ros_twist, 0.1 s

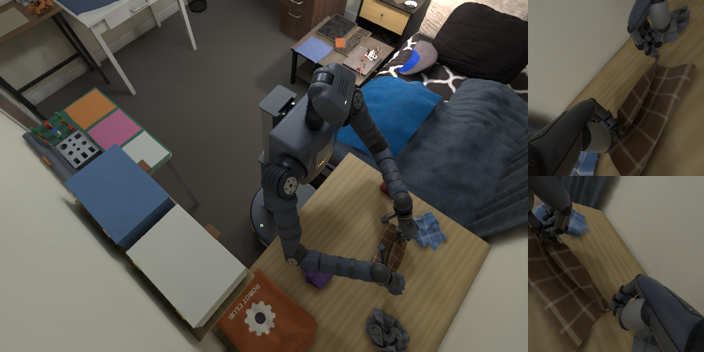R 605 -174 46, -3 -1 -100, 89 45 -3, 0, tips 14 52 119, 21 56 125, 4 54 124, -13 51 122, -27 53 109. L 556 32 34, -2 2 -100, -95 32 3, 0, tips 17 -52 120, 19 -58 126, 3 -52 124, -13 -49 121, -27 -51 109. Base. Camera 301 -566 1310, -29 33 -90, 79 62 -3

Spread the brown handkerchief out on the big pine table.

right_twist: {linear: {x: 0.047, y: 0.009, z: -0.067}, angular: {x: -0.01, y: 0.01, z: 0.07}}
right_gripper: {position: 0.000}
right_thumb: {thumb_x: 0.000, thumb_y: 0.000, thumb_z: 0.000}
right_index: {index_x: 0.000, index_y: 0.000, index_z: 0.000}
right_middle: {middle_x: 0.000, middle_y: 0.000, middle_z: 0.000}
right_ring: {ring_x: 0.000, ring_y: 0.000, ring_z: 0.000}
right_little: {little_x: 0.000, little_y: 0.000, little_z: 0.000}
left_twist: {linear: {x: 0.030, y: 0.012, z: -0.049}, angular: {x: 0.01, y: 0.06, z: 0.04}}
left_gripper: {position: 0.000}
left_thumb: {thumb_x: 0.000, thumb_y: 0.000, thumb_z: 0.000}
left_index: {index_x: 0.000, index_y: 0.000, index_z: 0.000}
left_middle: {middle_x: 0.000, middle_y: 0.000, middle_z: 0.000}
left_ring: {ring_x: 0.000, ring_y: 0.000, ring_z: 0.000}
left_little: {little_x: 0.000, little_y: 0.000, little_z: 0.000}
cmd_vel: {linear: {x: 0.000, y: 0.000}, angular: {z: 0.00}}
